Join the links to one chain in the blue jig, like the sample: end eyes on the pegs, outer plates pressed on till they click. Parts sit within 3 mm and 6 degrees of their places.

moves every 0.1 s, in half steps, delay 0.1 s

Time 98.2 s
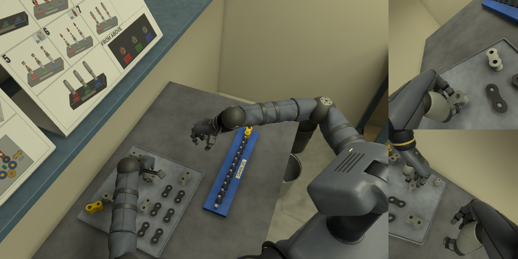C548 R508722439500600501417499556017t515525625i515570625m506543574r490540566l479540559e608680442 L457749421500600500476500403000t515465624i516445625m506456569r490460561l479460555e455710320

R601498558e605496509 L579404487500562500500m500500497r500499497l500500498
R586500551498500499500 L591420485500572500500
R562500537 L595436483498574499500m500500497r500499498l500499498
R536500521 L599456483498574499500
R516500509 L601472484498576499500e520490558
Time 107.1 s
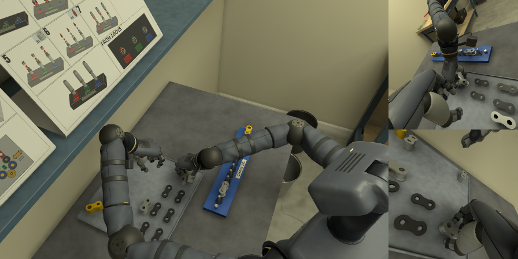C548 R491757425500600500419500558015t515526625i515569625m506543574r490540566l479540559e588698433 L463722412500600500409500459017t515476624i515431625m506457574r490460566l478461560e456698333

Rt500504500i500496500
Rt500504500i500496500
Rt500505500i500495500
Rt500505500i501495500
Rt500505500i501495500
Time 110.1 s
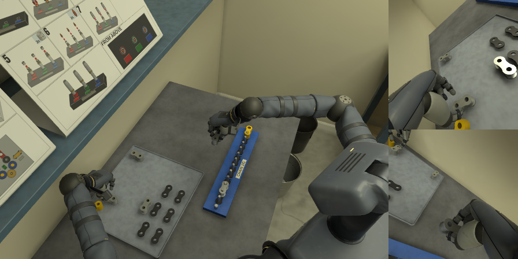C548 R521722447500600500413500550000t515539624i516558625m507545563r490542556l478542551e622681445 L421747401500600500465500406017t515476624i515431625m506457574r490460566l478461560e452704314

L503530502
L502534501
L500532500
L500524500
L500514500
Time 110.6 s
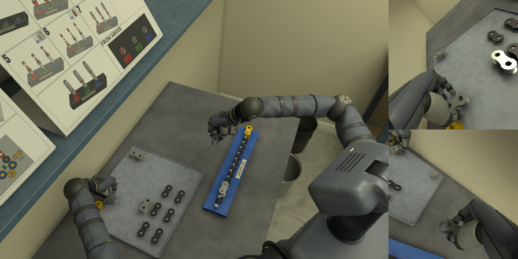C548 R521722447500600500413500550000t515539624i516558625m507545563r490542556l478542551e622681445 L422755402500600500465500406017t515476624i515431625m506457574r490460566l478461560e454707315

hold
hold
hold
Lt500496500i500503500
Rt500507498i501490497r500501500
Li500503500
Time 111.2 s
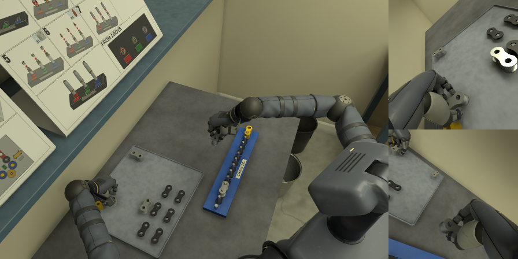C548 R521722447500600500413500550000t515539624i516558625m507545563r490542556l478542551e622681445 L422757402500600500465500406016t515475624i515432625m506457574r490460566l478461560e454708315

Lt500497500i500504500
hold
Lt500497500i500504500
Lt500497500i500504500
Li500504500
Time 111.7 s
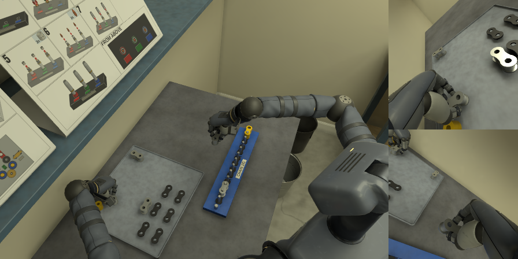C548 R521722447500600500413500550000t515538624i516558625m507545563r490543556l478542551e622681445 L422757402500600500465500406009t515470624i515436625m506457574r490460566l478461560e454708315

Lt500502500i500504500
Li501504500
Li501504500
Li500504500
Li500504500
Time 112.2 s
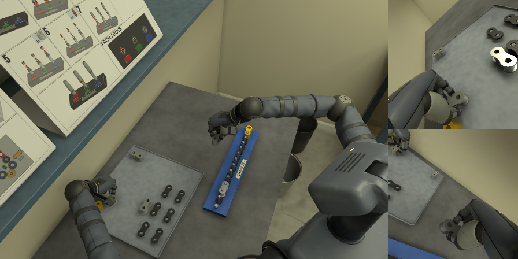C548 R521722447500600500413500550000t515538624i516558625m507545563r490543556l478542551e622681445 L422757402500600500465500406006t515471624i516443625m506457574r490460566l478461560e454708315

Li500504500
Lt500497500i500502499
Lt501493499i501506498m500500499r500500499l501499499
Lt501489497i502508496m500500497r500500497l501500497
Lt501491498l501500497
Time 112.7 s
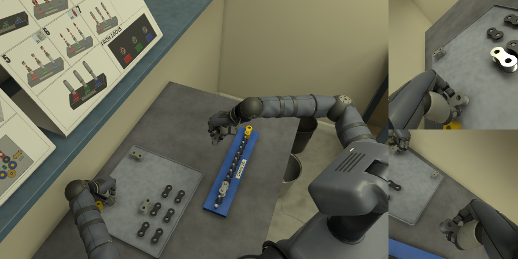C548 R521722447500600500413500550000t515538624i516558625m507545563r490543556l478542551e622681445 L422757402500600500465500406003t515470624i516447625m506457574r490459565l479461559e454708315

R510500506500498500500 L501488498t500491498i501509497m500500497r500500497l501500497
R529500519 L503466499m500500497r500500497l501499497
R554500535501496503500 L509438500m500500497
R580504550502494504500 L526412503t501492498i501508497m500500497r500500497l500500498
R595516559502492504500 L551404504t502492498m500500497l500500498
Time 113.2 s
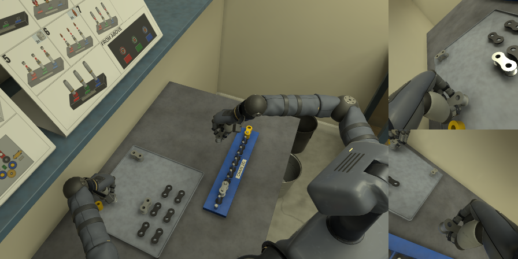C548 R525722449500600501413500549000t515538624i516558625m507545563r490543556l478542551e629682445 L422753402500600500465500406001t515468624i517448625m506456569r490460561l479460555e453706314

R596536562502490504500e598520485 L578412505498500499500m500500497r500499497l500500498e491470476
R586554556502490504500e584522481 L589424505
R572568548502492504500e569530480 L588432507m500499498l500499499
R552570534502494504500e549532482 L576444504
R527560518e524522491 L555458504m500499498r500499499l500499499
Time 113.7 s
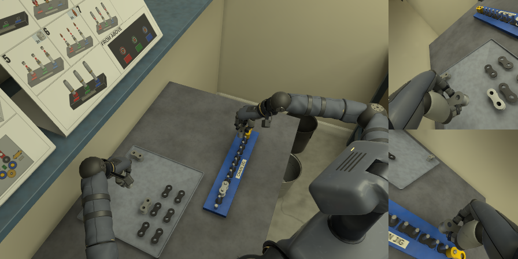C548 R550734466496600503409495541000t515538624i516558625m507545563r490543556l478542551e653688441 L442728403500600500465500406001t515468624i517448625m506456565r490459557l479460552e451699308

R509540505 L534474501
R500518500 L513488501
Lr499499499l500499500
Rt502507498
hold
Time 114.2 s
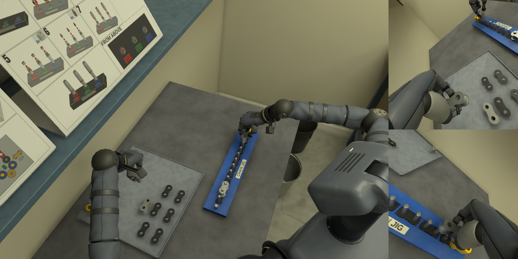C548 R553743469495600504408494539000t515538624i516558625m507545563r490543556l478542551e656692440 L450722404500600500465500406002t515468624i517448625m506455563r490458556l478459551e451698308

hold
R500498500
R500502500
R500506500
R500510500
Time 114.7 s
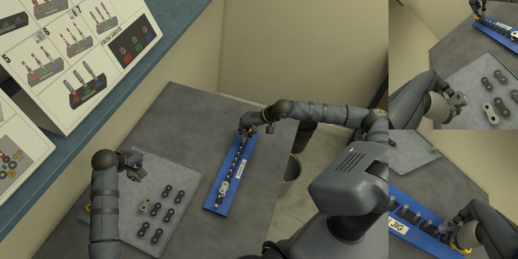C548 R553743469495600504408494539000t516538624i516557625m507545563r490543556l478542551e656692440 L450722404500600500465500406002t515468624i517448625m506455563r490457556l478458551e451698308

R500510500
R500510500
R500510500
R501510498
R503510499
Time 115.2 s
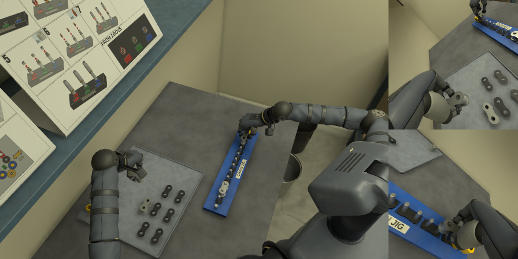C548 R553746469495600504408494539000t516538624i516557625m507545563r490543556l478542551e655693440 L450722404500600500465500406002t515468624i517448625m506455563r490457556l478458551e451698308

R502510501
R500512500
R500510500
R501510498
R501510498
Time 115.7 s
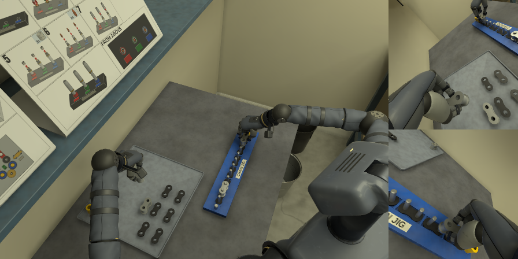C548 R553749469495600504408494539000t516538624i516557625m507545563r490543556l478542551e655694439 L450722404500600500465500406002t515468624i517448625m506455563r490457556l478458551e451698308

R501512498t500507498i502490496
R500510500
R500510500
R500510500
R500508500
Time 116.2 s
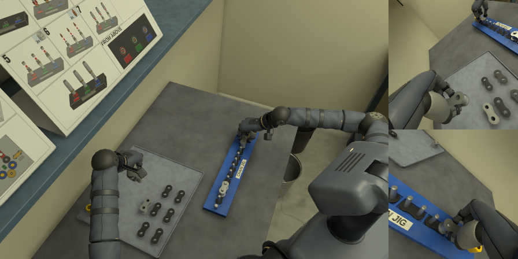C548 R553753469495600504408494540000t515538624i516557625m507545563r490543556l478542551e655696439 L450722404500600500465500406002t515468624i517448625m506455563r490457556l478458551e451698308

hold
R501500498
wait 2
Rt500505499i501493498
Rt500501500i500498500
Rt500499500i500501500
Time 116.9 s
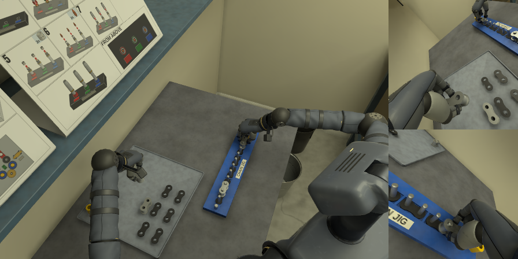C548 R553754469495600504408494539000t515538624i516557625m507545563r490543556l478542551e655696439 L450722404500600500465500406002t515468624i517448625m506455563r490457556l478458551e451698308

R500500500t500498500i500502500 Lt500491498i501507498
Rt500497500i500503500
Rt500495500i499504500m500500501
Rt500488500i499509500m500500502r500500503l500499501
Rt500490500i499507500m500499507r500498506l501498505
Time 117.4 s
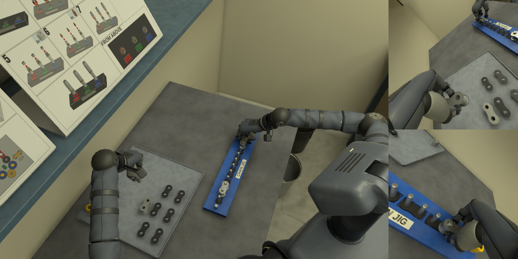C548 R553754469495600504408494540006t515533624i516562625m507545563r490543556l478542551e655696439 L450722404500600500465500406002t514468624i516447626m506455563r490457556l478458551e451698308

Rt500494500m500499504r500499504l501499504
Ri500502500m500499506r500498505l501499506
R500494500m500500505r500499504 L506500501500502500500
R500474500m500500505r500498503l500499504 L527500506500510500500
R498448499500502500500r500500502 L551498511502518501500t502491497
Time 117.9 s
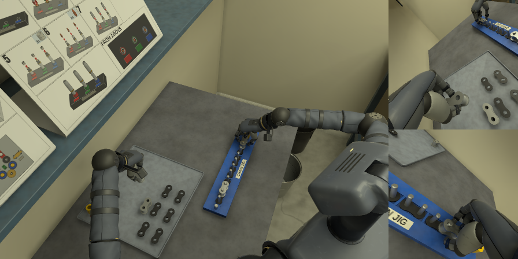C548 R553753469495600504408494539017t515524624i515569625m507544572r490541564l479539558e655696439 L451722404500600500464500407002t514468624i516447626m506455563r490457556l478458551e451698309

R488420500499510497500 L578498517502530501500
R475402499496516495500r500500501e469458514 L598498522502542501500
R462402499494520494500e455448518 L609500528502554501500
R459412499497522494500e447454516 L611500527500562500500e515508571
R466432499498516496500 L611500527500564500500
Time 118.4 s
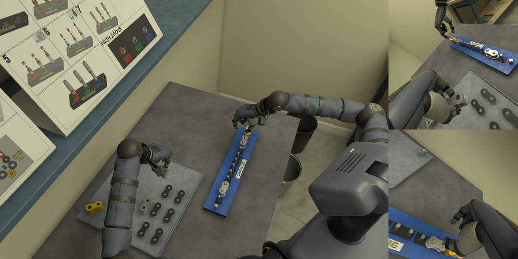C548 R547731468498600501414498551017t515524624i515569625m507544574r490540566l478539560e650687442 L475722410499600501432501427001t515467623i516447626m506455563r490457556l478458551e452701318

R477452500498510499500 L611496527503566499500
R491478500498504499500 L614502526503568499500
L611502527503568499500
L611510527501566498500
L610524526501564498500
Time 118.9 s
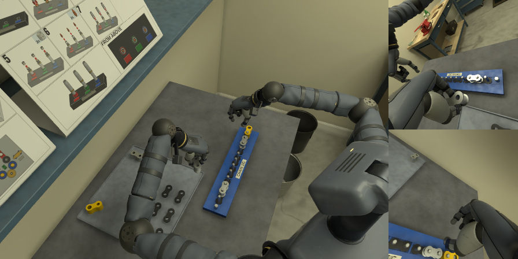C548 R543722468500600500417500556017t515524624i515569625m507544574r490540566l478539560e642682444 L505723418501600503402501481001t515467623i516447626m506455563r490457556l478458551e461703342

L606538524501562498500e565508583
L600550523501556498500e567510573
L585558521501546498500
L567562515501536498500
R500500500 L539556508503520499500
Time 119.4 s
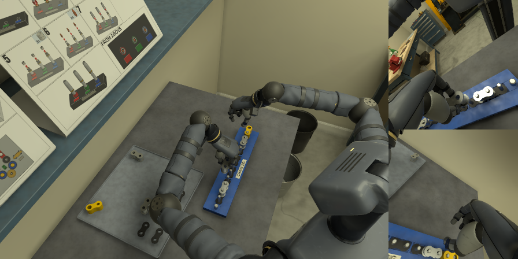C548 R543722468500600500417500556017t515524624i515569625m507544574r490540566l478539560e643682444 L532736424504600502405503532001t515467623i516447626m506455563r490457556l478458551e478706363

L514542503
L501522498500500500500
hold
L500498500
hold
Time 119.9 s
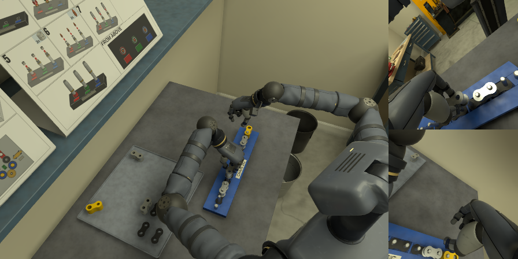C548 R543722468500600500417500556017t515524624i515569625m507544574r490540566l478539560e643682444 L535743425504600502407503537001t515467623i516447626m506455563r490457556l478458551e483710365

hold
L500502500
L500506500
L500508500
L500508500
L500510500
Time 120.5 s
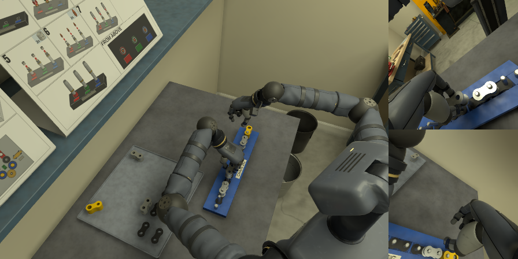C548 R543722468500600500417500556017t515524624i515569625m507544574r490540566l478539560e643683443 L535744425504600502407503537001t515467623i516447626m506455563r490457556l478458551e483710365

L500512500
L498512499
L500510500
L500510500
L501510498
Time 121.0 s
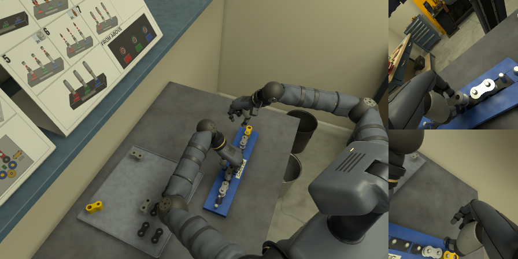C548 R543722469500600500417500556017t515524624i515569625m507544574r490540566l478539560e643683443 L535748425504600502407503537001t515467623i516447626m506455563r490457556l478458551e483712365

L501510498
L500510500
L500510500
L500510500
L500510500
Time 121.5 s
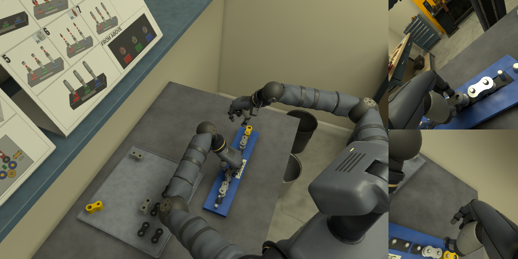C548 R543722469500600500417500556017t515524624i515569625m507544574r490540566l478539560e643682443 L535751425504600502407503537001t515467623i516447626m506455563r490457556l478458551e484713364

L501512498
L501510498
L500506500
L500502500
hold
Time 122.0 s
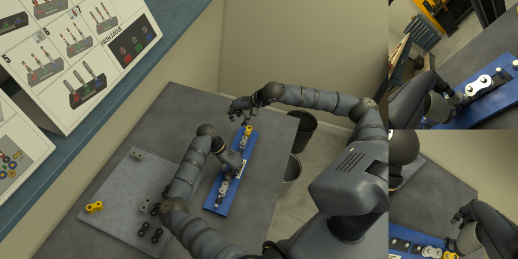C548 R543722469500600500417500556017t515524624i515569625m507544574r490540566l478539560e643682443 L535753425504600502407503537001t515467623i516447626m506455563r490457556l478458551e484715364

hold
Rt500499500i499501500 L500500500t501496499i501504498
Lt501500500i500501500
Ri500501500 Lt500502500i500498500
Lt500502500i500497500
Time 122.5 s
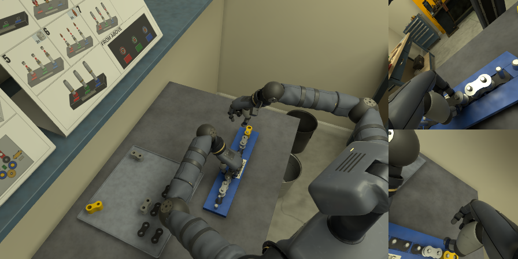C548 R543722469500600500417500556018t515524624i515570625m507544574r490540566l478539560e643682443 L535754425504600502407503537003t516469624i516446626m506455563r490457556l478458551e484715364

Lt500503500i500496500
Lt500508500i499488500m500500502r500501502l500501501
Lt500509501i499487500m500503504r501503503l501502505
Lt500505501i499490500m500500505r500502506l500501503
Lt499499500m500502505r500501504l501502503
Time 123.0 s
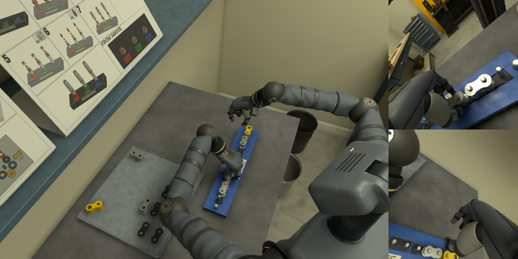C548 R543722469500600500417500556019t515524624i515571625m507544574r490540566l478539560e643682443 L535754425504600502407503537018t515478624i516433625m507457566r490460559l478460554e484715364

Lt500497500m500500506l501502503
L500488500m500500502r500500502
L500464500m500500502r500500502
L490438494m500500502r500500502l500500502
L470420488r500500502e471460495
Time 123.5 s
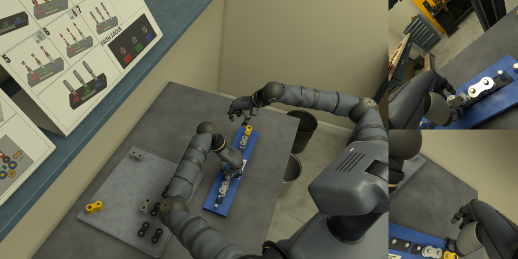C548 R543722469500600500417500556019t515524624i515571625m507544574r490540566l478539560e643683443 L535748425504600502407503537017t515475624i515430626m507457571r490460563l479462558e484713365

L447412479m500499502r500500502
L428416473l500499501
L413428466499500502500e452458468
L404440463e445446459
L397456462497502501500e443436451
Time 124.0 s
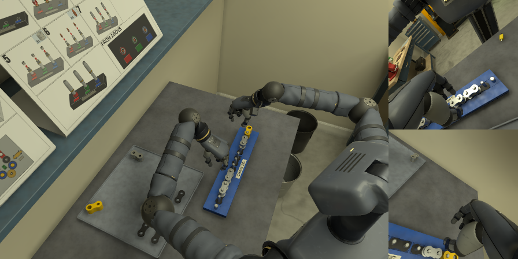C548 R543722469500600500417500556019t515524624i515571625m507544574r490540566l478539560e643683443 L517727418503600503407502537017t515475624i515430626m507456574r490460566l478461560e473703359

L394474460496502502500e448446445
L390488458e456460445
L389498457e460460445
L388510459499502502500e468470447
L392522459498502503500e476480454
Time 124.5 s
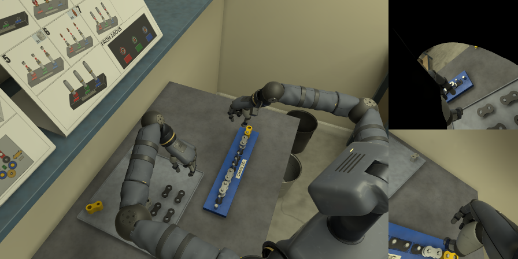C548 R543722468500600500417500556019t515524624i515571625m507544574r490540566l478539560e643683443 L487722407502600502408501538017t515475624i515430626m507456574r490460566l478461560e460689344

L397540462e482490460
L403554465498500503500
L413566466
L426572472
L447568479
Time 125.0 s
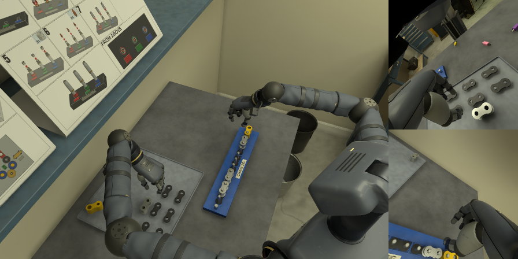C548 R543722468500600500417500556019t515524624i515571625m507544574r490540566l478539560e643682443 L461736397501600500408501539017t515475624i515430626m507456574r490460566l478461560e455689335

L474554490
L492536498
hold
hold
hold
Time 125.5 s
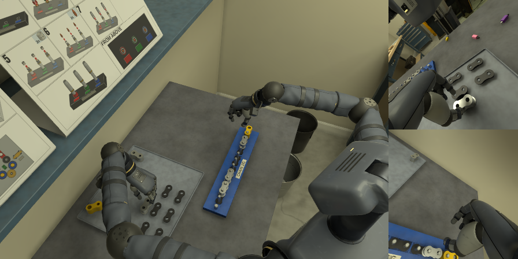C548 R543722469500600500417500556019t515524624i515571625m507544574r490540566l478539560e643682443 L456746395500600500408500539017t515475624i515430626m507456574r490460566l478461560e455694334

hold
L498506499
L496514500499502502500
L496522500
L497526498
L498532499
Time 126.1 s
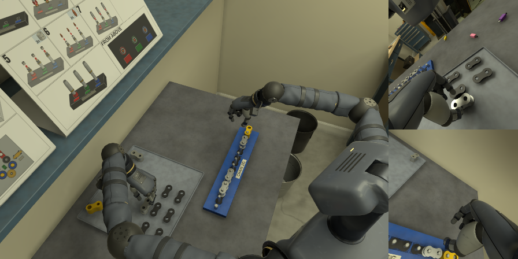C548 R543722468500600500417500556019t515524624i515571625m507544574r490540566l478539560e643682443 L455749395499600500408500540017t515475624i515430626m507456574r490460566l478461560e456695334

L500534500e502508504
L500528500
L500518500
hold
L500502500
